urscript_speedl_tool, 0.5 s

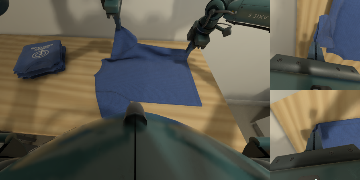R 278 311 476, 2 95 30, -7 30 -95, 2. L -77 213 526, 2 95 32, -8 32 -95, 2. Base. Head 0 54. Camera 380, 0 81 58, 100 0 0

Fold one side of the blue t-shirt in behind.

speedl(in_tool([-0.002, -0.007, -0.003, 0.00, 0.00, 0.00]), a=5) # right
rq_move(253) # right
speedl(in_tool([-0.002, -0.041, 0.007, 0.03, 0.00, 0.00]), a=5) # left
rq_move(255) # left
set_base([0.000, 0.000, 0.000])
set_head([0.00, 0.00])
